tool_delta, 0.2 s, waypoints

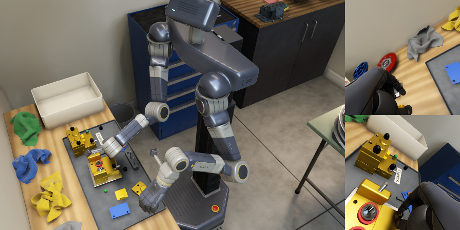R -301 1206 935, -3 100 6, -29 -6 95, 2, tips 13 34 124, 16 57 125, 7 45 62, -10 43 56, -22 41 51. L -82 1076 595, 0 100 0, 78 0 63, 12, tips 15 -28 124, 15 -66 126, 6 -43 74, -10 -40 66, -22 -39 60. Base. Camera 1272, 0 71 71, 100 0 0

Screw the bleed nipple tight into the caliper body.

R500499500499497536498t506513496i502489496m500500500r500500500l501500500 L500499500500500500499t500501500i500500500m500500500r500500500l500500500 B500500500
